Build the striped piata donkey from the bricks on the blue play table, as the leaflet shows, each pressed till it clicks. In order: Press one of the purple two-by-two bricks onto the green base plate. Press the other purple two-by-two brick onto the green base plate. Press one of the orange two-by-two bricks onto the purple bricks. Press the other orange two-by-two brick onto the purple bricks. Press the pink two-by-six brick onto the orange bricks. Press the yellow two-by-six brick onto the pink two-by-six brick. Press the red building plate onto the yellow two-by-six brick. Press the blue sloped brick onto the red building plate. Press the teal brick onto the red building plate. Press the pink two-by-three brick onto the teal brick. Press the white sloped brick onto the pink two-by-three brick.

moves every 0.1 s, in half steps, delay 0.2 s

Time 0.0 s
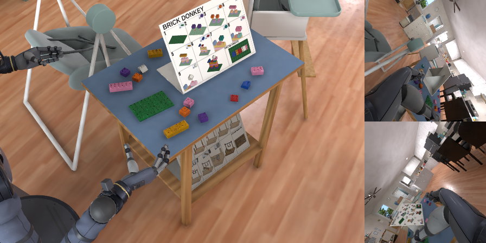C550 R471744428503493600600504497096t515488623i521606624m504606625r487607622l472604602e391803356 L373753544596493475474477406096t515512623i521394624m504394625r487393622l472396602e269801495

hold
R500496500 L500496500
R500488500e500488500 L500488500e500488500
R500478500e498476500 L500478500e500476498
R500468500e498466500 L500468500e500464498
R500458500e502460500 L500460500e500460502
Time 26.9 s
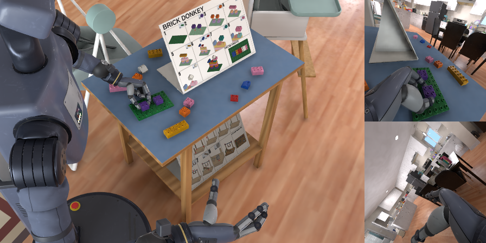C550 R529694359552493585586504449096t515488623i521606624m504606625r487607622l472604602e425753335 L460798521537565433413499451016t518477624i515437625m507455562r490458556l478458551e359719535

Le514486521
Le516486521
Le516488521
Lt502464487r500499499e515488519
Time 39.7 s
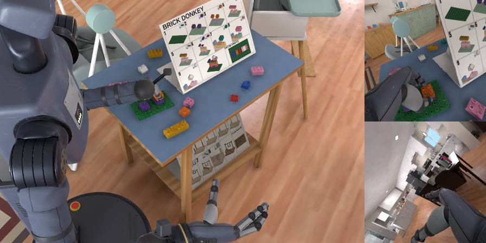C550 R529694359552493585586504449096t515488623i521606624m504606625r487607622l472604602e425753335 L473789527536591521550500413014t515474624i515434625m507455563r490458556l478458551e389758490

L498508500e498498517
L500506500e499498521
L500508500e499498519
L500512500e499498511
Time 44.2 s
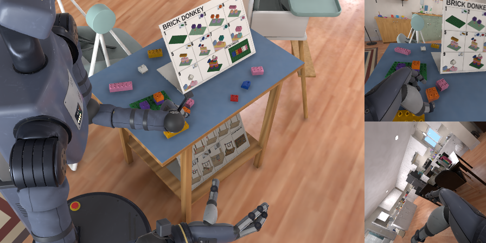C550 R529694359552493585586504449096t515488623i521606624m504606625r487607622l472604602e425753335 L497794509545575548572500431032t515486624i515422625m506457574r490460566l479461559e415761481

L508514508t500496500i500505500
Lt500496500i500505500
L500502502t500496500i500505500
Lt500496500i500505500
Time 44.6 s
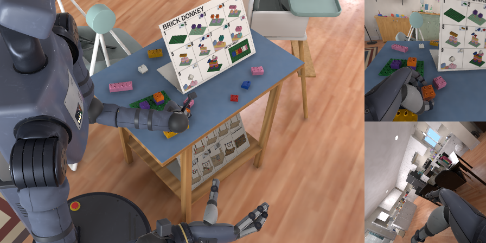C550 R529694359552493585586504449096t515488623i521606624m504606625r487607622l472604602e425753335 L499798512545576548573500432024t515481624i515427625m506457574r490460566l479461559e418761481

Lt500496500i500505500
Lt500496500i500505500
Lt500495499i500506499
Lt501482495i502518494m500500498r500500498l500500498
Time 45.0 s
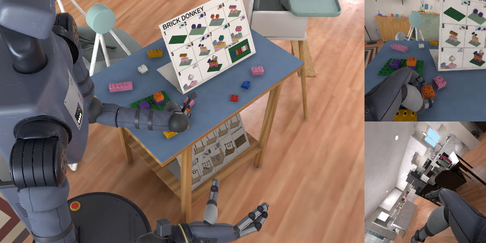C550 R529694359552493585586504449096t515488623i521606624m504606625r487607622l472604602e425753335 L499798512545576548573500432018t516477624i516432626m506457574r490460566l479461559e418761482

Lt503470489i505529487m500500497r500500497
L500498500t503466487i506532485m500500497l501500497
L498482500500502500500t503465487i506533485m500500497r500500497
L494466501m500500497r500500497l501499497
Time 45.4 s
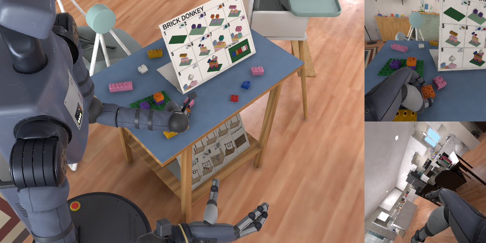C550 R529694359552493585586504449096t515488623i521606624m504606625r487607622l472604602e425753335 L499798512545576547573500432015t516475624i515435625m506457572r490460564l479461558e418761482

L478452504500506500500m500500497
L459442509500510500500m500500497r500500497l500500498e451502525
L437442512502514500500t504465486m500500497l500500498e427500535
L422450516502516500500m500500497r500499497l500500498e409496538
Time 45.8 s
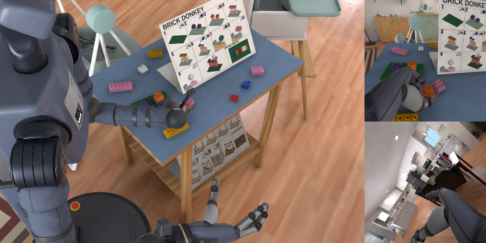C550 R529694359552493585586505449096t515488623i521606624m504606625r487607622l472604602e425753335 L497792513546576546571500430014t515475624i516435625m506457569r490460561l479460555e415761483

L409462517500518500500e393488540
L406472518500518500500m500499497r500499498l500499498e383476545
L404488519500518500500e379462544
L406504518500518500500e376452526
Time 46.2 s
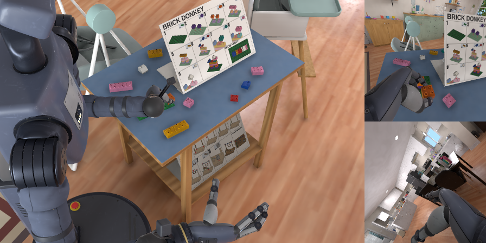C550 R529694359551493585586504449096t515488623i521606624m504606625r487607622l472604602e425753335 L482781515551576540562499422014t515475624i517435625m506457565r490459558l479460553e396760491

L423528514502514500500t505466487m500499499r500499499l500499499e391452503
L447544510502510500500e424460501
L472546505500506500500e462476506
L488538503500504500500r499499499
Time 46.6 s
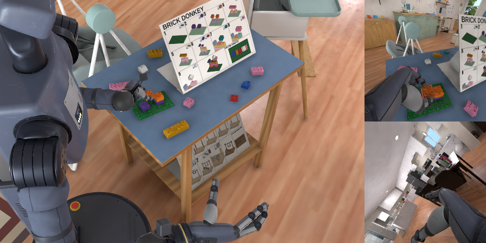C550 R529694359551493585586504449096t515488623i521606624m504606625r487607622l472604602e425753335 L463782519556576533552499414015t515475624i517435625m506455563r490459557l478459551e371751497

L498524500
L500508500
hold
hold
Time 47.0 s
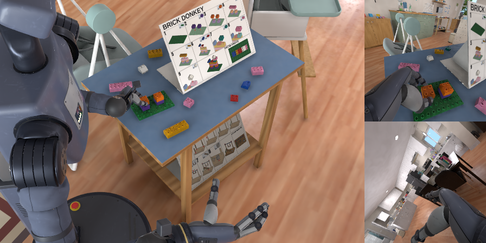C550 R529694359552493585586504449096t515488623i521606624m504606625r487607622l472604602e425753335 L459790520557575532549500413015t515475624i517435625m506455563r490458556l478458551e366747497

L500502500496496499500
L499506502495492497500
L499506502
L500506500498498500500t506465486r500499500
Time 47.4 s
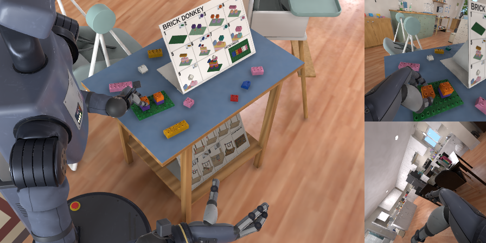C550 R529694359552493585586504449096t515488623i521606624m504606625r487607622l472604602e425753335 L459790519557576531550498413015t515475624i517435625m506455563r490457556l478458551e366748497

L500508500
L500510500
L500512500
L500518500
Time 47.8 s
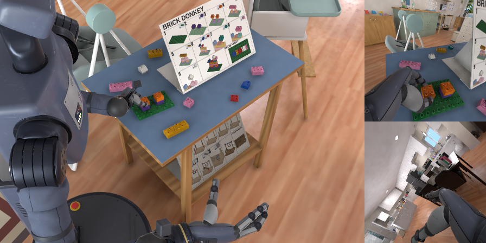C550 R529694359552493585586504449096t515488623i521606624m504606625r487607622l472604602e425753335 L459791520557576532552497415015t516475624i517435625m506455563r490457556l478458551e367748496

L500522500
L500522500
L500522500
Lt501466487
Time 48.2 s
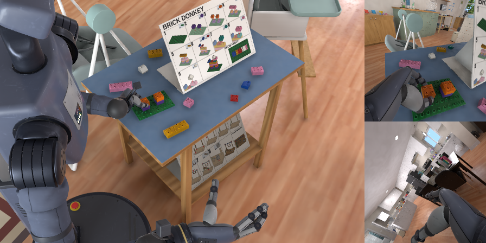C550 R529694359552493585586504449096t515488623i521606624m504606625r487607622l472604602e424753335 L459793520558575532552497415015t517475624i517435625m506455563r490457556l478458551e367748496

L500510502
L500500502
L500498502
Le502500508
